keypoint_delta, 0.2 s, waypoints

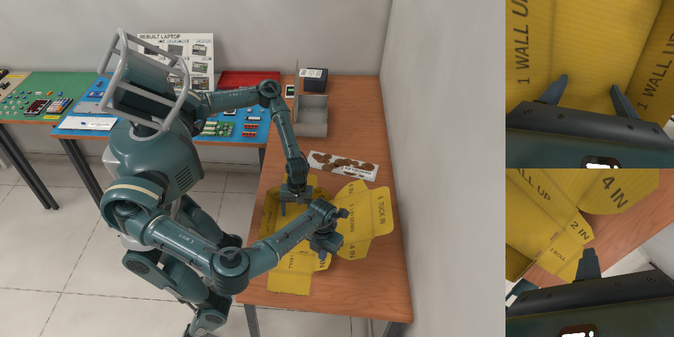R 131 998 627, 5 100 -1, 77 -4 -64, 0. L 70 1083 860, -3 99 -15, -98 0 17, 79. Base. Camera 1099, -6 70 71, 100 8 0

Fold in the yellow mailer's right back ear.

R528538492497500503504500497 L500508501493499500502501499 B500500500
